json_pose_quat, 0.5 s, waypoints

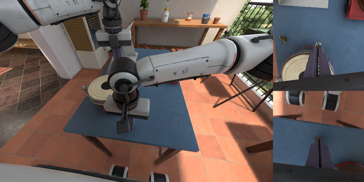R 303 60 29, 0 0 -100, 0 100 0, 3. L 534 152 150, 0 0 -100, 21 -98 0, 3. Base. Head 8 46. Camera 150 11 405, 69 10 -72, 14 -99 0
{"right": {"position": [0.303, 0.060, 0.029], "rotation": [0.001, 0.000, -1.000, -0.001], "gripper": 0.003}, "left": {"position": [0.534, 0.152, 0.150], "rotation": [0.001, 0.995, 0.104, 0.000], "gripper": 0.003}, "base": [0.000, 0.000, 0.000], "head": [0.140, 0.803]}

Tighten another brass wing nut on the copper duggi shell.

{"right": {"position": [0.303, 0.060, 0.030], "rotation": [0.000, 0.000, -1.000, -0.001], "gripper": 0.000}, "left": {"rotation": [0.001, 0.994, 0.111, 0.000], "gripper": 0.043}}
